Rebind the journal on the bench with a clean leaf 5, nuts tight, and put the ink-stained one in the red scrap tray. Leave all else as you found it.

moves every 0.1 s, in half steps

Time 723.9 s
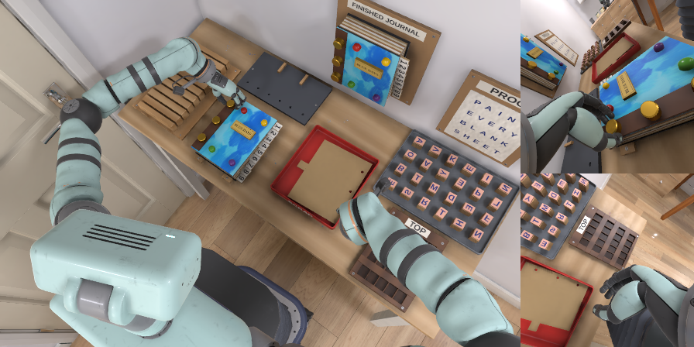C568 R517717307462571559539571441020t513523604i520556605m505556605e550633237 L448743399500600500405500531024t513479604i520443606m505443605e369693364

Lt500496500i500506500
Lt500501500i500506500m500505500
Lt500498499i500502499m500501499
Lt502480494i499510496m500509496
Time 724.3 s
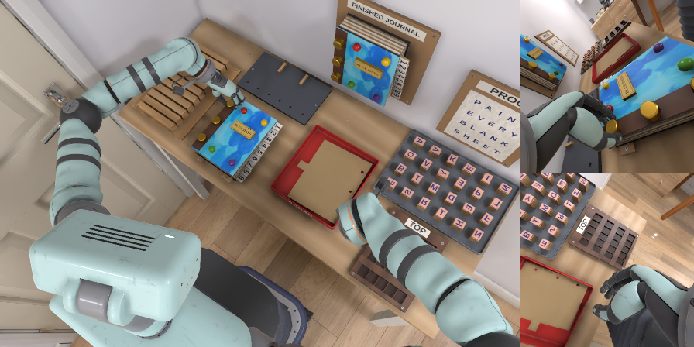C568 R517717307462571560539571441020t513523604i520556605m505556605e550633237 L448742399500600500405500531019t513479604i520447606m505446605e369693364

Lt504464484i497517493m499516492
Lt506458476i497521490m499520489
L499496497500508500500t505460477
L501498498500536500500i499523489m500520489
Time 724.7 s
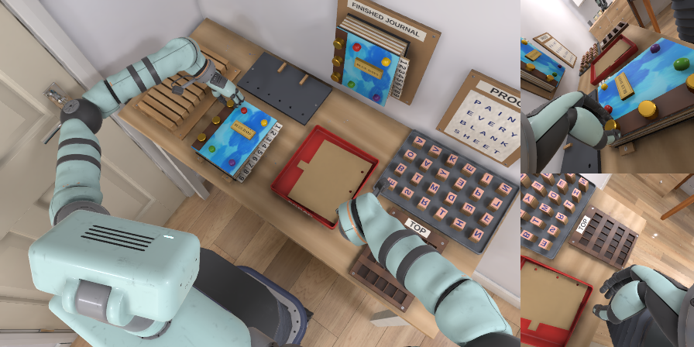C568 R517717307462571560539571441020t513523604i520556605m505556605e550633237 L447743399500600500407500537015t514475604i514447605m503447604e369693365

L502498501500562500500t505461477i502525489
L502498501500570500500t504461477i502524489
L501498498500572500500t500462478m500518490
L499498496502574501500t496464480i498522490m500517491
